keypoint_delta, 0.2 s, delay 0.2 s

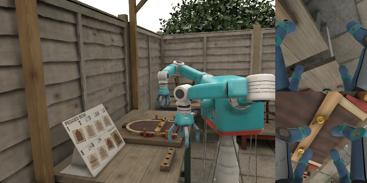R 179 357 1607, -1 100 0, 85 1 -52, 47, tips 0 -30 123, 31 0 123, 0 30 123, -31 0 123. L 192 373 940, 0 100 1, 100 0 -2, 102, tips 0 58 123, 57 0 123, 0 -58 123, -58 0 123. Base. Camera 557, -1 15 99, 100 4 0

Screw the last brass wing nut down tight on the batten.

done
